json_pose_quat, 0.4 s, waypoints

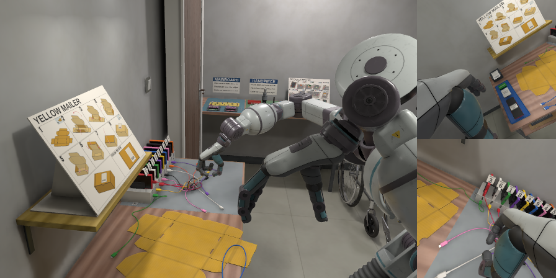R 652 -382 125, -12 11 -99, 97 -19 -14, 6, tips 24 39 133, 26 78 136, 8 55 93. L 458 449 479, 0 0 -100, -100 0 0, 119, tips 21 14 152, 30 -130 154, 6 -130 154. Base. Camera 566 998 825, 7 -94 -35, -100 -8 2
{"right": {"position": [0.652, -0.382, 0.125], "rotation": [0.081, -0.771, -0.632, 0.011], "gripper": 0.006, "thumb": [0.024, 0.039, 0.133], "index": [0.026, 0.078, 0.136], "middle": [0.008, 0.055, 0.093]}, "left": {"position": [0.458, 0.449, 0.479], "rotation": [0.000, -0.709, 0.706, 0.000], "gripper": 0.119, "thumb": [0.021, 0.014, 0.152], "index": [0.030, -0.130, 0.154], "middle": [0.006, -0.130, 0.154]}, "base": [0.000, 0.000, 0.000]}

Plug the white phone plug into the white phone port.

{"right": {"position": [0.624, -0.346, 0.102], "rotation": [0.065, -0.665, -0.744, 0.000], "gripper": 0.007, "middle": [0.008, 0.055, 0.092]}}
